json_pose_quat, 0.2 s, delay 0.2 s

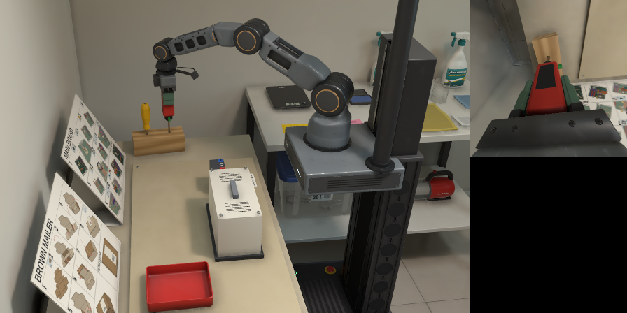R 570 -326 1010, 1 0 -100, -9 100 0, 42. Base. Camera 595 1575 1920, -12 -84 -52, -99 13 2
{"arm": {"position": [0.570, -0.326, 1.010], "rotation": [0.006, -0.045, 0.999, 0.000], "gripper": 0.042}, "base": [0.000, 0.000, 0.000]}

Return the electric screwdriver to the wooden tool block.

{"arm": {"position": [0.571, -0.326, 0.983], "rotation": [0.007, -0.044, 0.999, 0.000], "gripper": 0.032}}
